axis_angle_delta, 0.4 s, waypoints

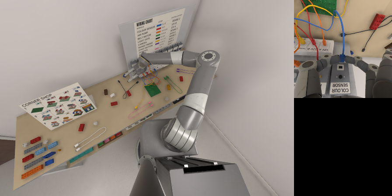R 681 195 179, 34 25 -91, -51 86 5, 11, tips 0 -20 157, 30 124 158, 0 14 160, -30 126 155. Base. Head -4 62. Camera 5 153 924, 47 -3 -88, -7 -100 0

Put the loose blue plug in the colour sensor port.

position: 0.5 0.2 -0.3; rotation: 0.50 -0.81 -0.30 0.3; gripper: 0.0; thumb: 0.0 0.8 -0.4; index: 0.0 0.3 -0.3; middle: 0.0 -1.1 -0.5; ring: 0.0 0.0 0.1
base: 0.0 0.0 0.0
head: 0.1 0.0
